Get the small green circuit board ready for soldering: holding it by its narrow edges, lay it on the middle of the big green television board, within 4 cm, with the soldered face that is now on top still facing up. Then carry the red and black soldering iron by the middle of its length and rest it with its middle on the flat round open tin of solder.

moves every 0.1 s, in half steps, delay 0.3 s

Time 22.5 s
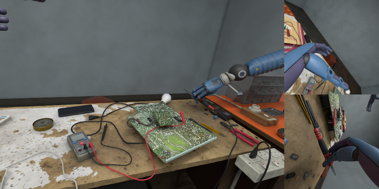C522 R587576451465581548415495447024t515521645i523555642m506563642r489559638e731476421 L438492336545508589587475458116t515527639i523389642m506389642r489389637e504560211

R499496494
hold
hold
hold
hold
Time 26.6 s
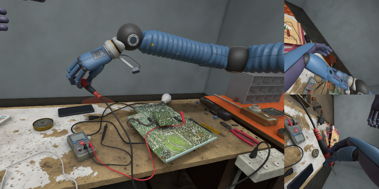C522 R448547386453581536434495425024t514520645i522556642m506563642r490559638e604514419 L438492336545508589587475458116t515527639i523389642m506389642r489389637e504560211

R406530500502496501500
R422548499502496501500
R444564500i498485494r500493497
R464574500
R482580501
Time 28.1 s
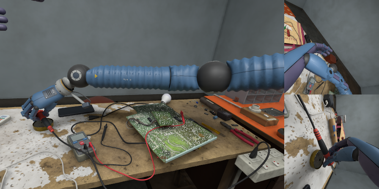C522 R408585386451581534438495422024t514520645i523555643m506563642r489559638e568528383 L438492335545508589587475458116t515527639i523389642m506389642r489389637e504560211

hold
R506494502
R508494503
hold
hold
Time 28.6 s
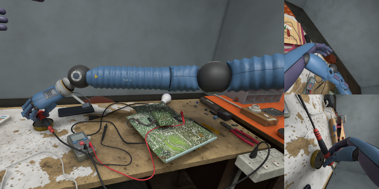C522 R408585386451580534438495422024t514520645i523555643m506563642r489559638e568528383 L438492335545508589587475458116t515527639i523389642m506389642r489389637e504560211

hold
R504494498
hold
R503500500t502528499i498486494
R503504500
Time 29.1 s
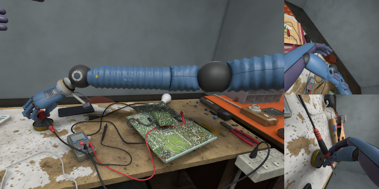C522 R409585386451580534438495422024t514520645i523555643m506563642r489559638e569528383 L438492335545508589587475458116t515527639i523389642m506389642r489389637e504560211

R504508498
R504506498
R503506500
R503506500
R504506498
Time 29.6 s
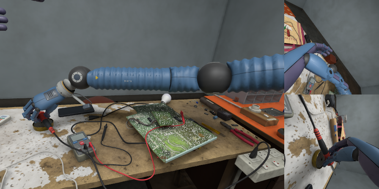C522 R409586386451580534438495422023t515521645i523555643m506563642r489559638e569529383 L438492335545508589587475458116t515527639i523389642m506389642r489389637e504560211

R504504498
R503502500
R503500500
R504500498
R504496498
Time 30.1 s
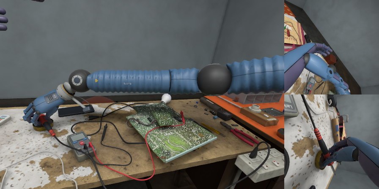C522 R409589386451581534438495422023t515521645i523555643m506563642r489559638e569530382 L438492335545508589587475458116t515527639i523389642m506389642r489389637e504560211

hold
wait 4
R503496500t500515500i499493497m500496499r501496498
Rt500501500i500499500m500499500r500499500
Rt500499500i500501500m500501500r500501500
hold
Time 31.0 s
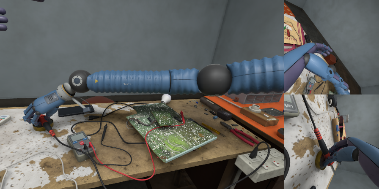C522 R409589386451580534438495422023t515521645i523555642m506563642r489559638e568530381 L438492335545508589587475458116t515527639i523389642m506389642r489389637e504560211

Rt500501500i500502500m500501500r500502500
Rt501500500m500501500r500502500
Rt501497500i500505500m500505500r500505500
Rt501492500i500512500m500508500r500510500
Rt500492499i500517499m500506500
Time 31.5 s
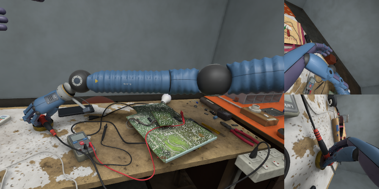C522 R409589386451581534438495422028t514518645i523556642m506564642r489561638e568530381 L438492335545508589587475458116t515527639i523389642m506389642r489389637e504560211

Rt500496499i500516499m500502500
R506486499t500501499i500507499
R507470498t500503500i500498500
R511448496i500495501
R519426492i500496501
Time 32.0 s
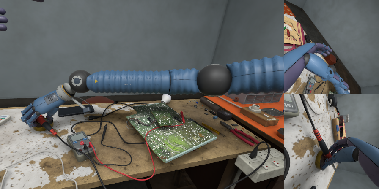C522 R409590386451581534438495422048t515510644i523575641m506572642r489571638e568530381 L438492335545508589587475458116t515527639i523389642m506389642r489389637e504560211

R527412485m500499500
R534408479i500499500
R540410475
R540416475
R536430477
